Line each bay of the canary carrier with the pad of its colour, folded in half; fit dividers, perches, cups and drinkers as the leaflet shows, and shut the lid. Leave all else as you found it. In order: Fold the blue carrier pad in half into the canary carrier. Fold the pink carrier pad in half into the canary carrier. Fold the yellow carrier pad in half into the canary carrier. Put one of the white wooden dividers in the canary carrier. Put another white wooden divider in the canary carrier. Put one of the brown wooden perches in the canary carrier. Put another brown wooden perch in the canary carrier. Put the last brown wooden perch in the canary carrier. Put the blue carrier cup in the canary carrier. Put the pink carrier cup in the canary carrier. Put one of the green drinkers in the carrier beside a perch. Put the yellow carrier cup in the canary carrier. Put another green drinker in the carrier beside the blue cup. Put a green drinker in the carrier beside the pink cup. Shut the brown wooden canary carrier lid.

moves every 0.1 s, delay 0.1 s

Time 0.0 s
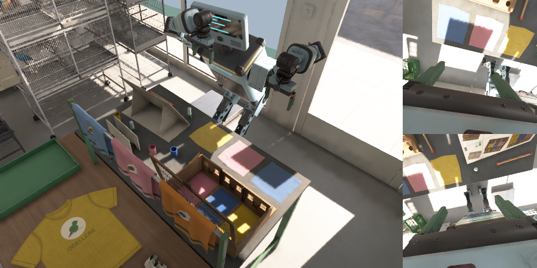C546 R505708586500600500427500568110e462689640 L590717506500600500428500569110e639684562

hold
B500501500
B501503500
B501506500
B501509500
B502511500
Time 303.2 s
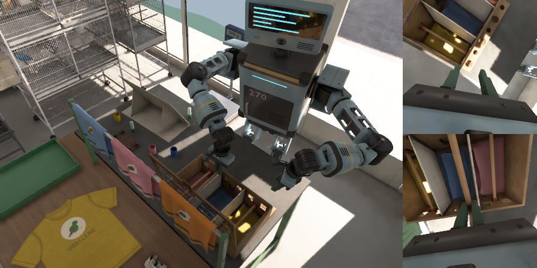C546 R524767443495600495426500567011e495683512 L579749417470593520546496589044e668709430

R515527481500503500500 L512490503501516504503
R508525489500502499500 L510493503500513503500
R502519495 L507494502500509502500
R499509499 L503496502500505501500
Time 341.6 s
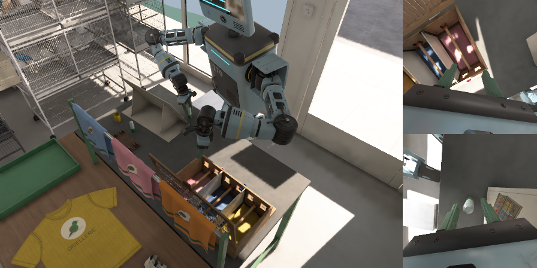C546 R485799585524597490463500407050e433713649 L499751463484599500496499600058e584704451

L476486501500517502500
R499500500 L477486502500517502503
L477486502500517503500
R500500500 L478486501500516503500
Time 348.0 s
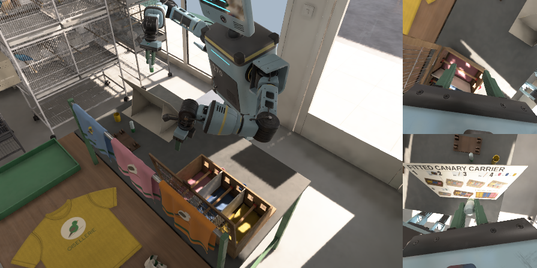C546 R431724600490597476408500540021e449682689 L480740464481598509542500591061e566702453

hold
hold
hold
R499501501
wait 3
B500498498
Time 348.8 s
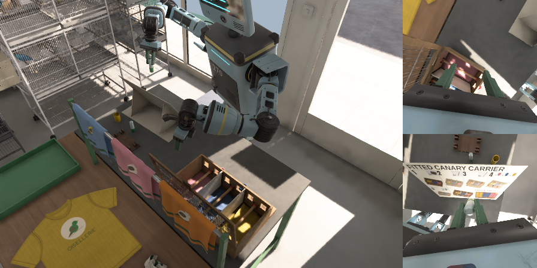C546 R431725601490597476408500540021e449682689 L480740464481598509542500591061e566702453

B502495493
R500500501 B505490487
B507485480
B509481473
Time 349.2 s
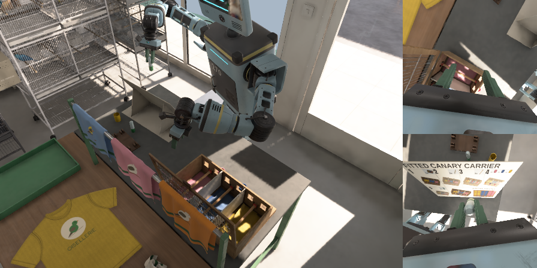C546 R429724606489597477409500542021e449682693 L475740467481598510544500590061e561702454

B511476467
B513472462
B514469458
B515467454
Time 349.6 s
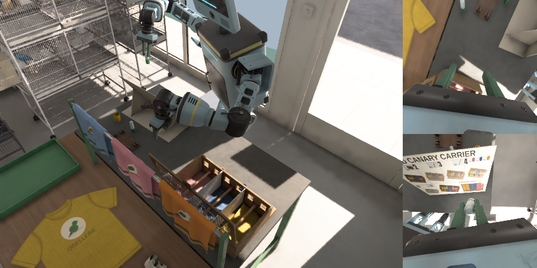C546 R421724626487597478414500552021e450682709 L452740483482598512554500584061e539702460

B515465452
B516463450
B516463449
B516463449
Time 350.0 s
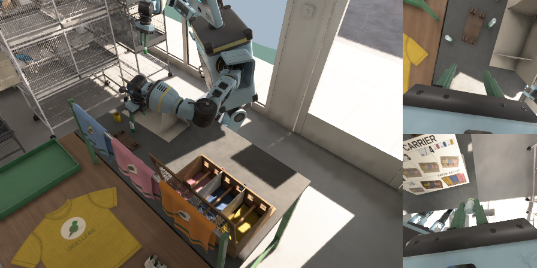C546 R414724655484597480423500564021e455682733 L423740510484598514566500575061e506702473

B516464451
L501500499500500501500 B515466453
B514469456
B513472461
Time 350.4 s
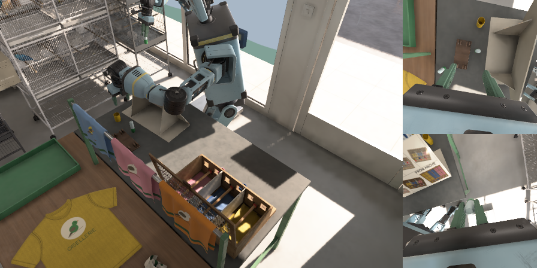C546 R411725686481597483433500575021e464682757 L398740541486598516576500565061e475702492

B511475466
B510478471
B508483476
L500500500 B506488483
